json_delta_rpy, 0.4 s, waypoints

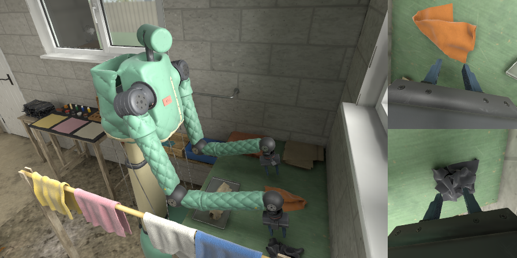R 821 -284 935, 23 -3 -97, 97 3 23, 46. L 742 101 962, 25 1 -97, -95 -19 -25, 46. Base. Camera 780 -1052 1974, -36 77 -53, 92 39 -6

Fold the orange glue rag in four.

{"right": {"position": {"x": 4.9, "y": 45.0, "z": -7.0}, "rotation": {"roll": -0.1, "pitch": 2.1, "yaw": 3.9}}, "left": {"position": {"x": -7.4, "y": 9.9, "z": -29.6}, "rotation": {"roll": -3.0, "pitch": 4.6, "yaw": 25.4}}, "base": {"forward": 0.2, "left": 0.0, "turn_left": 0.0}}
